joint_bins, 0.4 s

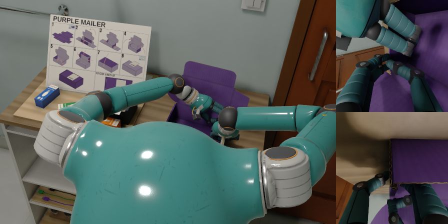R joints 80 48 -89 107 38 -65 5, 522 -115 27, 54 3 -84, 1 100 4, 0, tips 0 -11 143, 12 7 144, -12 5 144. L joints 70 24 -56 62 103 -50 -66, 550 -107 74, 3 -79 -61, 11 61 -79, 0, tips 0 -4 139, 12 -11 147, -12 -7 147. Torso joints 471. Base. Camera -521 -92 995, 75 13 -64, 21 -98 4

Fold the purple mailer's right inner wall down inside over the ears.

127 127 128 128 127 128 128 0 128 128 128 128 128 128 128 128 128 127 129 128 130 128 128 128 0 128 128 128 128 129 128 128 128 128 128 128 128 128
